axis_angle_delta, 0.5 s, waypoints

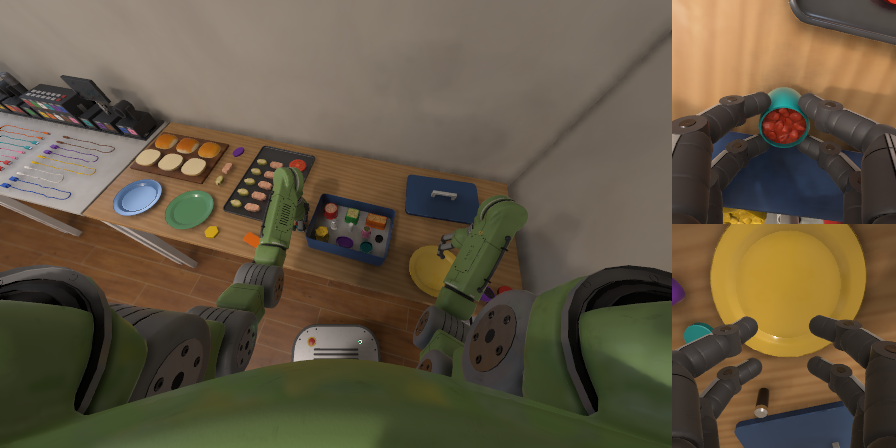R 377 -386 124, 0 0 -100, 44 90 0, 38, tips 19 -27 146, 18 27 146, -18 27 147, -18 -27 146. L 540 142 52, 0 0 -100, 99 -10 0, 20, tips 18 18 146, 18 -18 146, -18 -18 146, -18 18 146. Base. Head 0 60. Camera 100 -1 820, 49 0 -87, 0 -100 0

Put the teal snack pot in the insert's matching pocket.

right position: 0.0 0.0 0.0; rotation: -0.25 -0.97 0.00 0.1; gripper: 3.8; thumb: 0.0 0.0 0.0; index: 0.0 0.0 0.0; middle: 0.0 0.0 0.0; ring: 0.0 0.0 0.0
left position: -0.8 -2.0 8.6; rotation: 0.01 0.06 1.00 3.8; gripper: 0.4; thumb: 0.0 -0.7 -0.3; index: 0.0 1.1 -0.4; middle: 0.0 1.1 -0.3; ring: 0.0 -1.1 -0.3
base: 0.0 0.0 0.0
